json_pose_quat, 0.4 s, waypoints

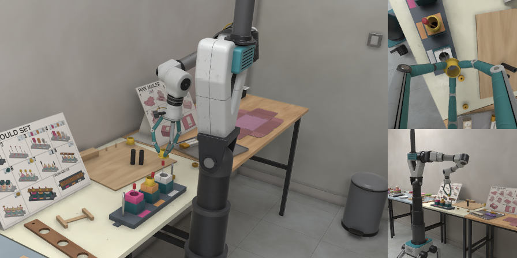R 290 -266 974, 14 -2 -99, 60 -80 9, 25, tips 0 -18 198, 17 10 199, -16 10 199. Base. Camera -386 1265 1705, 32 -88 -35, -92 -38 9
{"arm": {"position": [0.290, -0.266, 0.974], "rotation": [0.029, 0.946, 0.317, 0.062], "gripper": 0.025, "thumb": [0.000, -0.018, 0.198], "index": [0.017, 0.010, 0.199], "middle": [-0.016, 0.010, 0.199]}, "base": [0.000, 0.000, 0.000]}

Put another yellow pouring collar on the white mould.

{"arm": {"position": [0.286, -0.260, 0.937], "rotation": [0.030, 0.946, 0.318, 0.055], "gripper": 0.011, "thumb": [0.000, 0.000, 0.192], "index": [-0.008, -0.006, 0.188], "middle": [0.009, -0.007, 0.187]}}
